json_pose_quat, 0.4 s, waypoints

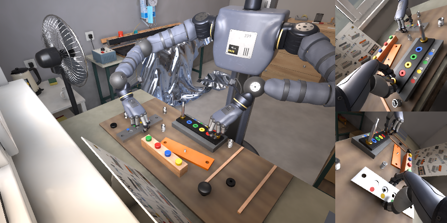R 578 -238 28, 1 2 -100, 20 98 2, 50, tips 15 14 124, 24 79 125, 7 79 125, -10 40 61, -21 40 55. L 479 83 71, 2 -1 -100, -82 57 -2, 18, tips 15 -30 124, 24 -62 125, 6 -63 125, -10 -41 60, -22 -40 55. Base. Camera 1083 280 596, -67 -48 -57, -58 81 -1
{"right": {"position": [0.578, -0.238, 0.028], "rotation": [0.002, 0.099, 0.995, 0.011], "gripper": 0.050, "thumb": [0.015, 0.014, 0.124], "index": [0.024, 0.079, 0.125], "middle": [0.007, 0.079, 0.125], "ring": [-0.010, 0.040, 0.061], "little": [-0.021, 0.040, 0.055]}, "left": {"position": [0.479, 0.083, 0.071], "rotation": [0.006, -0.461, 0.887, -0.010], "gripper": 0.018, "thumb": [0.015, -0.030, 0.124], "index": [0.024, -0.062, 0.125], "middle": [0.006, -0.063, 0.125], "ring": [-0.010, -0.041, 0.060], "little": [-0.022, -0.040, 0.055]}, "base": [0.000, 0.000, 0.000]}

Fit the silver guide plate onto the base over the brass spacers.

{"right": {"position": [0.578, -0.237, 0.028], "gripper": 0.035, "thumb": [0.018, 0.046, 0.116], "index": [0.023, 0.062, 0.122], "middle": [0.006, 0.062, 0.120], "ring": [-0.010, 0.041, 0.057], "little": [-0.021, 0.041, 0.052]}, "left": {"position": [0.479, 0.082, 0.064], "rotation": [0.006, -0.462, 0.887, -0.010], "gripper": 0.003, "thumb": [0.015, -0.034, 0.123], "index": [0.024, -0.061, 0.125], "middle": [0.006, -0.060, 0.124], "little": [-0.021, -0.040, 0.055]}}
